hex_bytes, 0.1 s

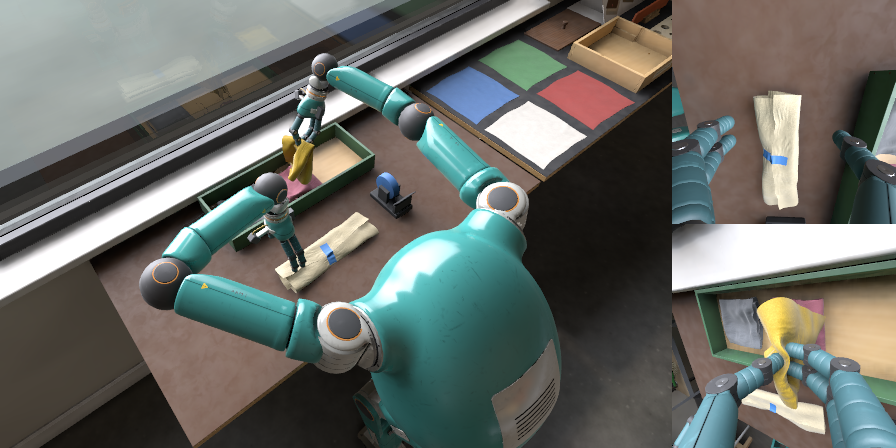R -124 953 1032, -34 90 -27, 70 44 56, 0, tips 0 -8 143, 12 9 145, -12 8 145. L -152 985 663, 2 100 0, -61 1 79, 108, tips 0 63 146, 12 -62 147, -12 -62 147. Base. Camera 1119, -2 80 60, 100 2 0

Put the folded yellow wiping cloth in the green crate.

8027FF8247B78027FEFFF800800800800800800800800800800800800800800800258800800800800800800800800800800800800
